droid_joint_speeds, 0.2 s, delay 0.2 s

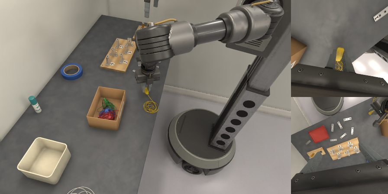R joints 128 -18 -125 76 -50 46 -171, 511 89 331, 0 0 -100, 0 100 0, 110. L joints 89 47 -123 114 -59 -14 -78, 421 332 46, 0 0 -100, -79 -61 0, 19. Torso joints 839. Camera 212 991 790, 20 -62 -76, -93 -37 6

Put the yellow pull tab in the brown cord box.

[0.00, 0.00, 0.00, -0.01, 0.00, 0.00, 0.00, 0.00, 0.32, 0.23, 0.09, -0.30, -0.25, 0.43, -0.09, 1.00, 0.000]
